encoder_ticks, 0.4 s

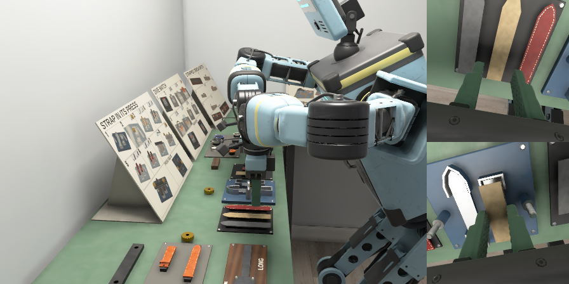R joints 131 2 -103 101 101 -76 98, 389 65 63, 0 0 -100, -4 -100 0, 23. L joints 136 62 -111 134 93 -81 68, 369 258 66, -1 0 -100, -4 -100 0, 35. Torso joints 394. Base. Camera 379 1186 500, 10 -95 -30, -100 -10 -2
3535,2070,875,3197,3196,1188,3169,23,3592,2756,789,3577,3106,1123,2823,35,394,0,0,2048

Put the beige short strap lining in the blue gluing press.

3517,2068,860,3198,3173,1203,3175,21,3592,2756,789,3577,3106,1123,2823,35,394,0,0,2048
